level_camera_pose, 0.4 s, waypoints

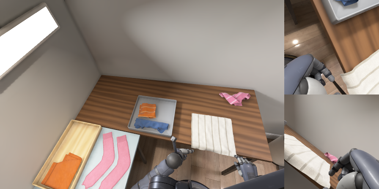R 424 949 199, 2 71 71, 2 -71 71, 14, tips 15 26 124, 15 68 126, 6 43 74, -10 40 66, -21 39 60. L 171 931 258, 87 45 21, 50 -79 -35, 14, tips 15 -27 124, 15 -67 125, 6 -44 74, -10 -41 66, -21 -39 59. Base. Camera 972, -11 78 61, 99 14 0
R606737300502571571502429571014t500500500i500500500m500500500r500500500l500500500 L543733315587545521550421465014t500500500i500500500m500500500r500500500l500500500 B500500500

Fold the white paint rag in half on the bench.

R606737299502571571502429571015i499500500 L542731312587548516543447427014t500501500m500500499r500500499
